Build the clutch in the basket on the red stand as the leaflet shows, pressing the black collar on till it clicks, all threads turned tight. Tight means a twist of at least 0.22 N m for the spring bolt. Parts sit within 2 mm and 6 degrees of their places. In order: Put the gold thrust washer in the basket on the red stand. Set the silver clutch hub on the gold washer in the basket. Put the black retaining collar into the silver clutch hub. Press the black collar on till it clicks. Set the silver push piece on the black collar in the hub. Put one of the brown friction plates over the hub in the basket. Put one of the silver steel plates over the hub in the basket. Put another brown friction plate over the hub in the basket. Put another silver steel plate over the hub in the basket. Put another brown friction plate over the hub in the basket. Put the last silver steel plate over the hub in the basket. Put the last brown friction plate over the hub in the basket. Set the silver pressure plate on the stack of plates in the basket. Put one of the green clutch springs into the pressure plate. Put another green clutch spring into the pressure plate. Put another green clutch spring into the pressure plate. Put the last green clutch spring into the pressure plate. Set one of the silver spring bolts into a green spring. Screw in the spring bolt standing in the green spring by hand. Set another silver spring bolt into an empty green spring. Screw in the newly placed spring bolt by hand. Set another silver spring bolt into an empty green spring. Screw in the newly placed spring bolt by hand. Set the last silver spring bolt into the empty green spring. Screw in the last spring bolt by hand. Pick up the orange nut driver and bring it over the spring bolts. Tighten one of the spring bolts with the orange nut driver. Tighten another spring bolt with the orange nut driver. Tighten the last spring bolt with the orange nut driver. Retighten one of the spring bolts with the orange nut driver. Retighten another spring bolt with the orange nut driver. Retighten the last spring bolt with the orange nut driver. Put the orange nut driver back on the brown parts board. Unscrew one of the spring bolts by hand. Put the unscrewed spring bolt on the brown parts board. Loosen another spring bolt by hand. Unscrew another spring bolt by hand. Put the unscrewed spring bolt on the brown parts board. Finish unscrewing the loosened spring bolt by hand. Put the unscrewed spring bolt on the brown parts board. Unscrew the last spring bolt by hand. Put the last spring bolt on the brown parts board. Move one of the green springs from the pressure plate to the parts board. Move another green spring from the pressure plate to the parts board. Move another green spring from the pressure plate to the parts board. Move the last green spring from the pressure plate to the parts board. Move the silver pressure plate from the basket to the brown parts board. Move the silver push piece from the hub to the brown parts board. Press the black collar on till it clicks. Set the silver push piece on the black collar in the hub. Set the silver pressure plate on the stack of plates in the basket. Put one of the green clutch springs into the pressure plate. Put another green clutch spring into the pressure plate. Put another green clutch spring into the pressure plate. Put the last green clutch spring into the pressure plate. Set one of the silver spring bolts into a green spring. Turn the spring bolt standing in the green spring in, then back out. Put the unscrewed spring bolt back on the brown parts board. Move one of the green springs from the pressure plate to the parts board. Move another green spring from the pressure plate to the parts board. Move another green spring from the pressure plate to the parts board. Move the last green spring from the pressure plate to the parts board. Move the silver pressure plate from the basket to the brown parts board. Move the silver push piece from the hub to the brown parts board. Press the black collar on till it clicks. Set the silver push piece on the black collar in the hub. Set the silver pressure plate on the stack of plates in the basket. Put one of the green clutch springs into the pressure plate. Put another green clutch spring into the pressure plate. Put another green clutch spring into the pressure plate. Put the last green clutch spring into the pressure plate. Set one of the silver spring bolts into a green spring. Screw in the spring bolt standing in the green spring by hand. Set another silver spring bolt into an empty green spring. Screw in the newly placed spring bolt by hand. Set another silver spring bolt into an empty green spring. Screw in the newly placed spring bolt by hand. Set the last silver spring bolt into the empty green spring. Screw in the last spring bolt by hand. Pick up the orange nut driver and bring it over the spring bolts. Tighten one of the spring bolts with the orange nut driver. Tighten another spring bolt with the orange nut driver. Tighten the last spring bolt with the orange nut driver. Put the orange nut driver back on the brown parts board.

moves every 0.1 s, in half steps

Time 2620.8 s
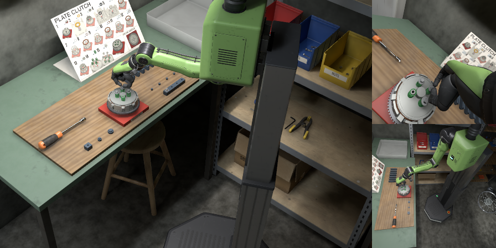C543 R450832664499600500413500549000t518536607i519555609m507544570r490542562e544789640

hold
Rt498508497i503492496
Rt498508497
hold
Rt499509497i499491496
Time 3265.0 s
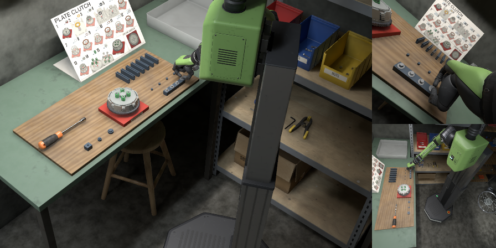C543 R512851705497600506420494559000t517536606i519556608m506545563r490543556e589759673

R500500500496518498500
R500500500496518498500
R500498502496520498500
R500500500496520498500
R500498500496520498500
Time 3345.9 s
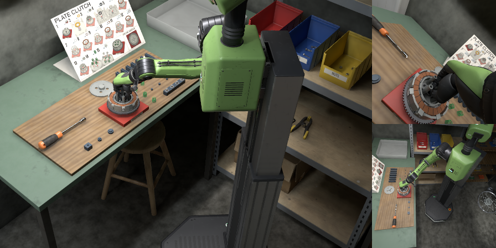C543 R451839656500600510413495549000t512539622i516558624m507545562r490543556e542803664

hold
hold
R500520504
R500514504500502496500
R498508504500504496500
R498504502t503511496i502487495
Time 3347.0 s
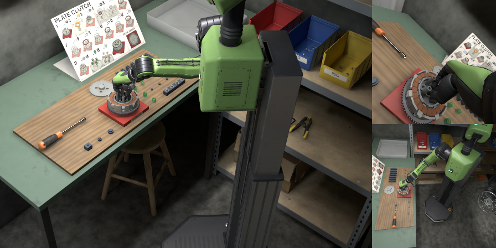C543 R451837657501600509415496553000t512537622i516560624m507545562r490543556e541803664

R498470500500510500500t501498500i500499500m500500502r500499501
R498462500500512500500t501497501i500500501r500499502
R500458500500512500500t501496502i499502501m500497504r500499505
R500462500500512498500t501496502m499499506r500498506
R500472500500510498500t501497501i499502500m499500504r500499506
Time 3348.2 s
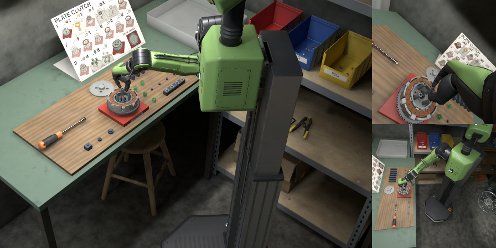C543 R451827657503600509422497562008t515530624i515563625m507543572r490540566e534803664

Rm500500502
Rm500501502
Rt500495502i499506502
Rt500483503i499520503
Rt500469501i499533500
Rt500465498i500534497
Rt501474496i501522496
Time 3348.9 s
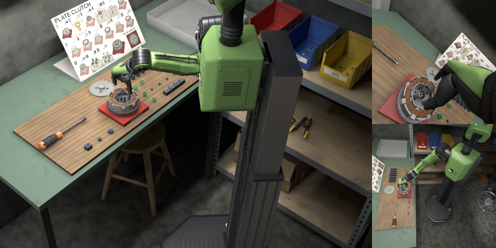C543 R451827657503600509422497562053t515502626i514595626m507544574r490540566e534803664

hold
hold
hold
hold
hold
B500500507
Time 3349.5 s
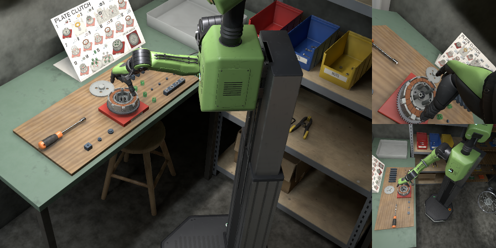C543 R451827657503600509422497562071t515488623i515605624m507544574r490540566e534803664

B500500523
R498500498 B500500542
B500500555
B500500558
B500500552
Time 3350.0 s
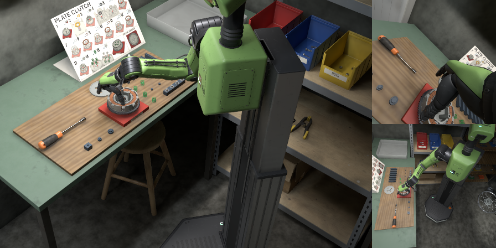C543 R439827639502600509413497549071t515488623i515605624m507544574r490540566e522803660

B500500536
hold
R502500502
hold
hold
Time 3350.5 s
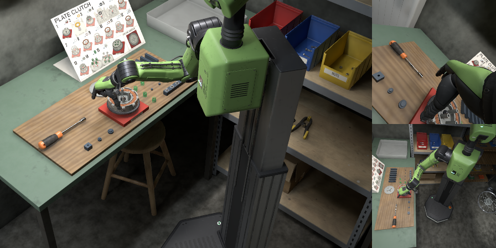C543 R437827634501600509411497545071t515488623i515605624m507544574r490540566e516803658

hold
hold
hold
hold
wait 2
R504504500500496502500t500510501i500495501
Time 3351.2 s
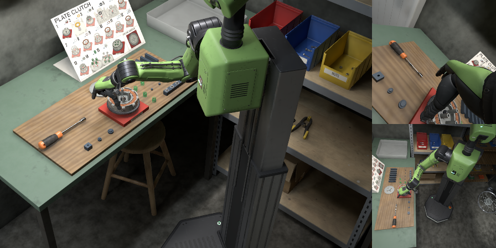C543 R437827634501600509411497545071t515489623i515605624m507544574r490540566e517803658

R508510502502490506500t500516501i500489502
R514518505503480510500t500516496i500488501
R523524509503474512500t500513490i500487495
R527526511503468514500t501513483i500489490
R527526511501464514500t501511487i501488483
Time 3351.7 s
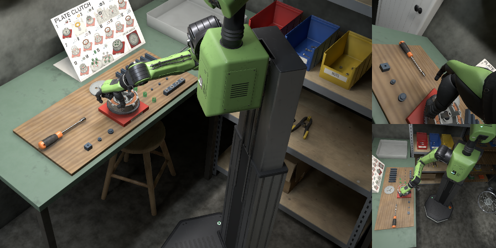C543 R441832636490599511404487525035t517513611i515584618m507544574r490540566e527796669

R525526511499462510500t501513492i501490487
R521524511498462508500t500510497i501490492
R517520509496460504500t501512499i501490498
R513518509496460502500i501488500
R509516510494460498500i501489500
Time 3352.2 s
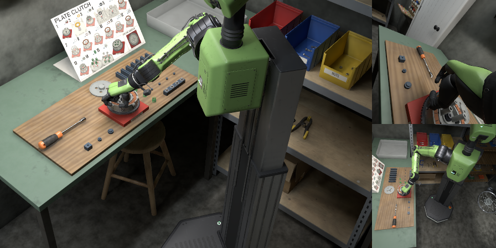C543 R445837638482598504402483491010t518529606i517566608m507544574r490540566e529773687

R505512510494462496500t500502500i501495500
R503510510494462494500t499498500
R501508510496462492500t499497499i500497499m500500498r500500499
R499506510496462492500t500501500i500498500m499500500r500500501
R497504510493462490500t501504500
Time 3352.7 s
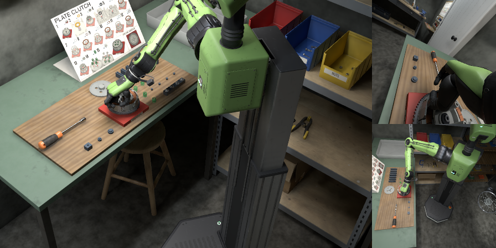C543 R446840640489599494410487459007t517530606i518561607m506543574r490540566e515751695

R497500512493462488500m500500501r500500501
R497498514495462488500t500501499i500498499r500500499
R497496516495462488500t500502498i501496498m500500497r500500497
R499492518493464488500i501496498
R499488522495464488500t497500501i499502501m500500501r500500501
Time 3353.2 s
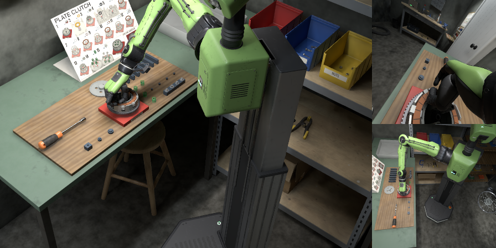C543 R446838643502599487427493432001t522535604i519558606m506543571r490540564e500737693

R497484526495462488500t496498503i499503502
R496482528493462486500t495498502
R494478530495462486500t494498501
R494476530497464488500t491498500
R494474530497468488500t489498500
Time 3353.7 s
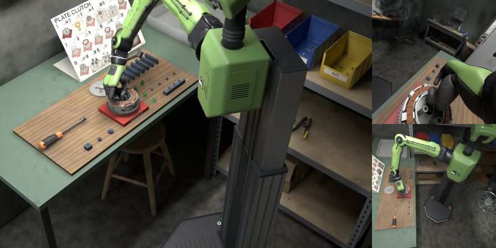C543 R448833648518597486452496413004t523533607i518561608m506543574r490540566e487729688

R495480526497474490500t489499500
R497486516498482492500t495500499
Rt502501500
Rt504501500
R504498498
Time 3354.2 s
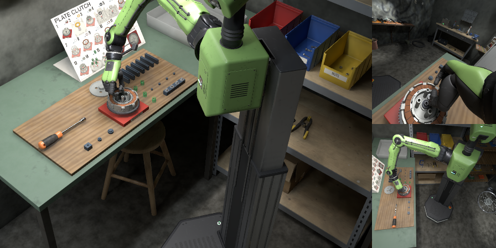C543 R448831651523596487460497408004t516533607i518561608m506543574r490540566e482726685

hold
hold
hold
hold
hold
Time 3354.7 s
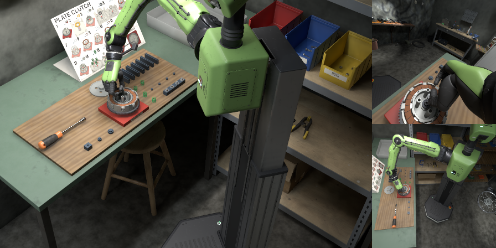C543 R448831651523596487460497408004t517533607i518561608m506543574r490540566e482726685

hold
R500502500500504500500
R498504500500508500500
R498504500498512500500
R498504500498514500500
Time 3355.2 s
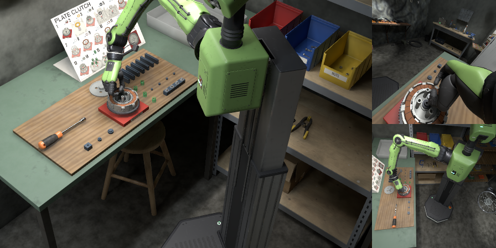C543 R448832651522596485455496411004t517533607i518561608m506543574r490540566e484727686

R500508500500512502500
R500510500502510504500
R500512498504506506500
R500510498504502508500
R502510500505500510500
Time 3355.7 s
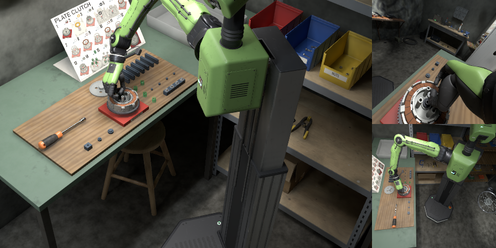C543 R447834651517598486450496414004t517533607i518561608m506543574r490540566e487729687

R502510500505500510500
R502512498506500508500
R500512498506500508500
R500510500504500508500
R500510500504500508500
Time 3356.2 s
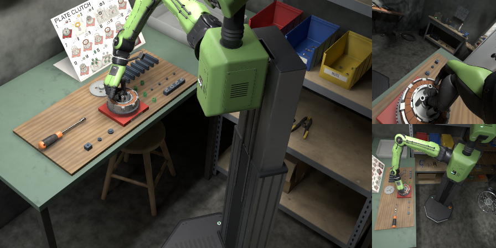C543 R447837651510599490450496414004t518533607i518561608m506543574r490540566e489730689

R500510500504500508500
R500510500504500508500
R500508500504500508500t500499500
R500508500504500508500
R502508500502500508500
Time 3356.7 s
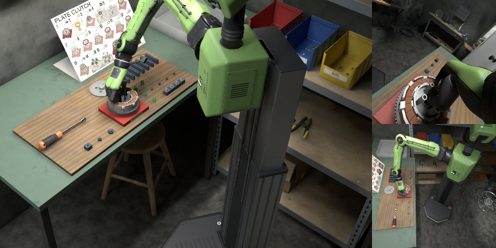C543 R447840651503600495450497413004t518533606i518561608m506543574r490540566e491732690

R502506500502500508500t499498500
hold
hold
R500500502
Rt498499500
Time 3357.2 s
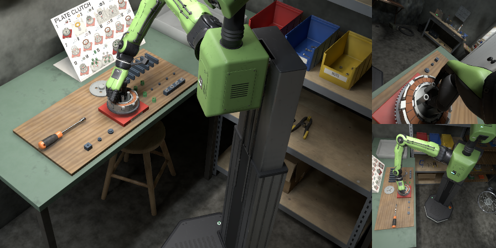C543 R447840651500600496450496413005t518533606i518561608m506543574r490540566e493733690

hold
hold
R500500502500500500500
Rt499499500
R500500502500502500500
hold
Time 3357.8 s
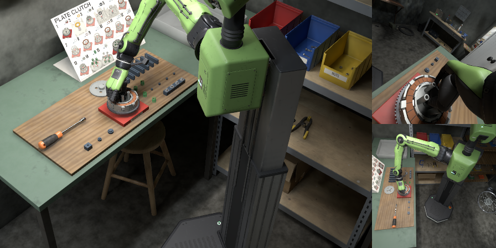C543 R447840651500600496449497414004t517533606i518561608m506543574r490540566e493733691

R500500502498502498500
R500500502498502498500
R498500502
R498500502500502500500
R500500502498504500500t499499501
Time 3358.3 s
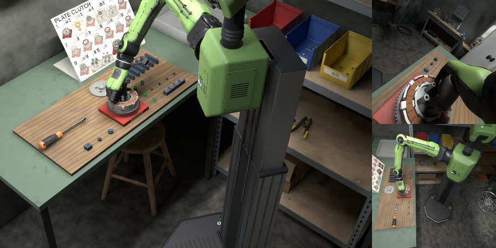C543 R447840651501600496448497415004t517533606i518561608m506543574r490540566e493733691

R500500502
R500500504498502498500
R500500502500502498500
R498500502500502498500
R500500502500502500500t500499500
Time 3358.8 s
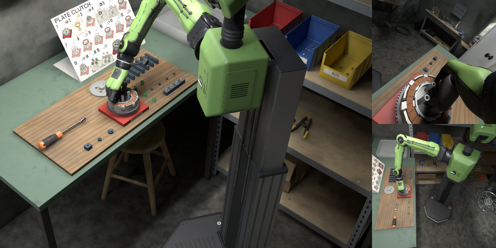C543 R447840651502600495445497416004t517533606i518561608m506543574r490540566e494733691

R500500502498502500500
R500500502498504498500
hold
hold
R498500502498502500500
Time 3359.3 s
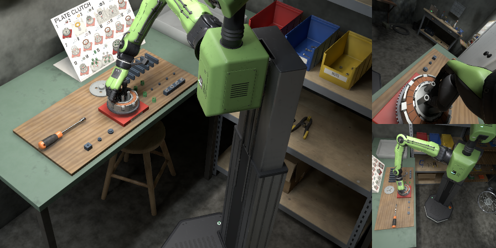C543 R447840652502600494443497418004t518533606i518561608m506543574r490540566e494733691

Rt499499500
hold
hold
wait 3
Rt498498500
R500502500500502498500
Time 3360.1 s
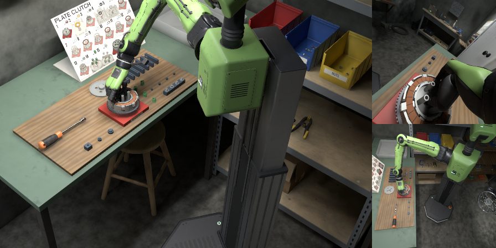C543 R447840652502600494442496418004t518533606i518561608m506543574r490540566e495733691

R500502500498502498500t498499499
R500500502498502498500t499499499
R500500502498502498500
R500500502498504498500
hold
